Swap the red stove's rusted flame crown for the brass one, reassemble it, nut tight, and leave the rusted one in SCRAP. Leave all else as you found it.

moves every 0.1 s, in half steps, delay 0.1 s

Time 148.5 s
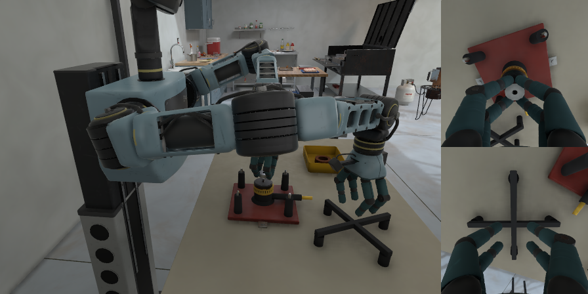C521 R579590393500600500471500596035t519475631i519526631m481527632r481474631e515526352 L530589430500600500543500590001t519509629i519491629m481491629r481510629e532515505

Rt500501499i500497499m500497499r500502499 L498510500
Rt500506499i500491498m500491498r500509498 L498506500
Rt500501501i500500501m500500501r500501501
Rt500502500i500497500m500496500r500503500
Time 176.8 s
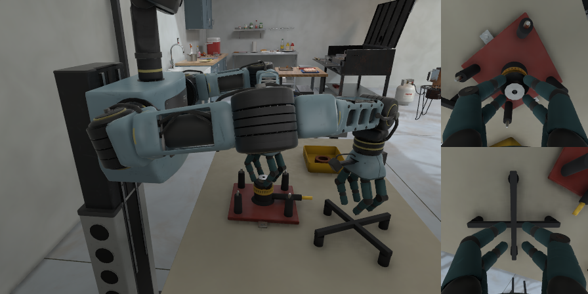C521 R579590393500600500471500596024t519480631i519520631m481520631r481481631e515525352 L530591430500600500422499562026t519521631i519479631m481478631r481522631e536532506

L496500501500366498500e498486500
L498500500500366500500
L498500500500366500500
L498498500502366500500
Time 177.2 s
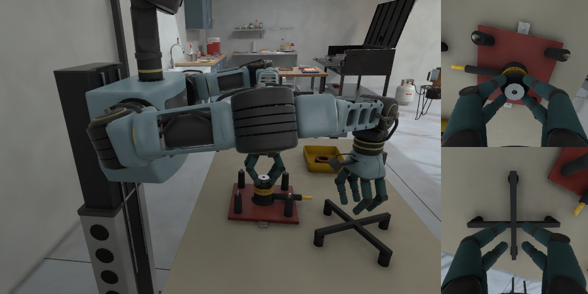C521 R579590393500600500471500596024t519480631i519520631m481520631r481481631e515525352 L530592430500600500401500487024t519521631i519480631m481479631r481520631e535530506

L498498500502368500500
L498498500500368500500
L498500500500366498500
L498500500500366498500e498486500
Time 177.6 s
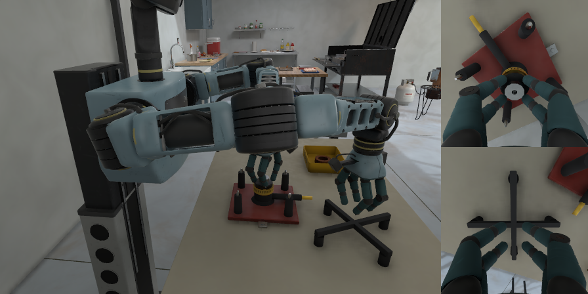C521 R579590393500600500471500596024t519480631i519520631m481520631r481481631e515525352 L530591430499600500440500420024t519521631i519480631m481479631r481520631e535529506

L498500500502366500500
L498498500502366500500
L498498500500366500500
L498498500500366500500
